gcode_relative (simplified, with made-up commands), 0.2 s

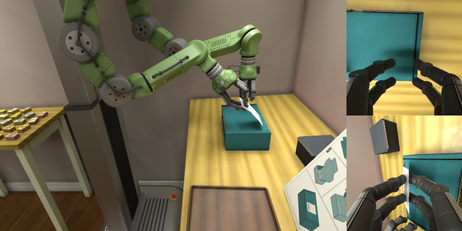R 505 -70 179, 65 -7 -76, -75 5 -66, 0, tips 18 -3 145, 18 10 148, -18 9 146, -18 -3 143. L 544 101 133, 0 1 -100, 1 100 1, 30, tips 18 23 147, 18 -23 146, -18 -23 146, -18 23 146. Base. Camera 366 -829 521, -15 88 -44, 99 12 -10

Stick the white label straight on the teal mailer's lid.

T1 G91 G1 X1.4 Y35.8 Z-9.0 A0.3 B-1.5 C-0.2 S0.0
T2 G91 G1 X9.1 Y-6.8 Z-3.7 A0.0 B0.0 C0.0 S29.6
